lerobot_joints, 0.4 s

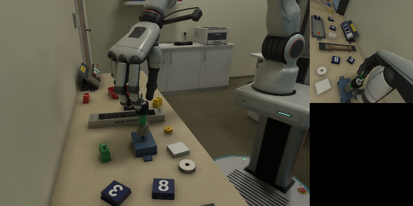R joints 15 17 99 23 42 -68, 691 -75 156, 0 0 -100, 95 32 0, 45, tips 22 33 176, 34 100 178, 9 99 178, -14 57 94, -30 56 85. Torso joints 469. Camera 982 350 366, -57 -72 -40, -78 62 -1
{"j1.pos": 15.1, "j2.pos": 17.4, "j3.pos": 99.0, "j4.pos": 23.4, "j5.pos": 42.3, "j6.pos": -68.0, "grip.pos": 33, "thumb_x.pos": 21.7, "thumb_y.pos": 32.5, "thumb_z.pos": 176.0, "index_x.pos": 33.8, "index_y.pos": 99.8, "index_z.pos": 177.6, "middle_x.pos": 9.2, "middle_y.pos": 98.5, "middle_z.pos": 177.8, "ring_x.pos": -13.8, "ring_y.pos": 57.2, "ring_z.pos": 93.6, "little_x.pos": -30.3, "little_y.pos": 55.6, "little_z.pos": 84.5, "t1.pos": 469.1}

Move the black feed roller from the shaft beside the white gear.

{"j1.pos": 15.0, "j2.pos": 18.2, "j3.pos": 99.7, "j4.pos": 24.9, "j5.pos": 40.8, "j6.pos": -68.9, "grip.pos": 26, "thumb_x.pos": 21.8, "thumb_y.pos": 36.1, "thumb_z.pos": 176.0, "index_x.pos": 33.8, "index_y.pos": 94.5, "index_z.pos": 177.6, "middle_x.pos": 9.2, "middle_y.pos": 90.3, "middle_z.pos": 177.8, "ring_x.pos": -13.8, "ring_y.pos": 57.3, "ring_z.pos": 92.8, "little_x.pos": -30.1, "little_y.pos": 55.7, "little_z.pos": 84.6, "t1.pos": 469.2}
